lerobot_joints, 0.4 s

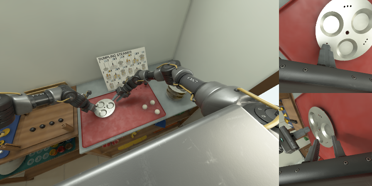R joints 67 15 -110 57 -20 31 -40, 580 -6 66, -5 77 -64, 4 -63 -77, 33. L joints 78 21 -119 78 -44 -7 -78, 573 168 40, 15 -15 -98, -71 -71 0, 0. Torso joints 860. Base. Head -22 54. Camera 118 -27 746, 54 -22 -81, -37 -93 0
{"right_j1.pos": 67.2, "right_j2.pos": 14.5, "right_j3.pos": -110.1, "right_j4.pos": 57.1, "right_j5.pos": -20.1, "right_j6.pos": 31.1, "right_j7.pos": -39.7, "right_grip.pos": 30, "left_j1.pos": 77.8, "left_j2.pos": 20.5, "left_j3.pos": -118.8, "left_j4.pos": 77.6, "left_j5.pos": -43.7, "left_j6.pos": -7.3, "left_j7.pos": -77.6, "left_grip.pos": 0, "t1.pos": 859.9, "forward.pos": 0.0, "left.pos": 0.0, "turn_left.pos": 0.0, "pan.pos": -21.9, "tilt.pos": 54.3}

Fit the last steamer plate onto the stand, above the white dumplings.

{"right_j1.pos": 66.4, "right_j2.pos": 13.3, "right_j3.pos": -110.2, "right_j4.pos": 55.3, "right_j5.pos": -19.8, "right_j6.pos": 31.4, "right_j7.pos": -39.8, "right_grip.pos": 30, "left_j1.pos": 75.7, "left_j2.pos": 19.5, "left_j3.pos": -119.3, "left_j4.pos": 74.4, "left_j5.pos": -42.0, "left_j6.pos": -6.9, "left_j7.pos": -79.1, "left_grip.pos": 0, "t1.pos": 859.8, "forward.pos": -0.2, "left.pos": -0.1, "turn_left.pos": 0.0, "pan.pos": -22.0, "tilt.pos": 54.3}
